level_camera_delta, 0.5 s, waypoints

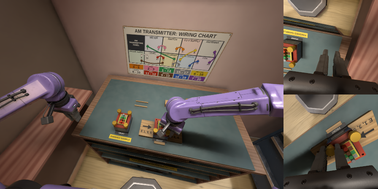R 135 553 240, 0 100 0, -83 0 56, 23. L -310 460 270, 0 100 0, -98 0 19, 17. Base. Head 5 48. Camera 662, 0 74 67, 100 0 0

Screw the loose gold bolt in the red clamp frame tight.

R500500500500558500477 L500500500500500500500 B500500500
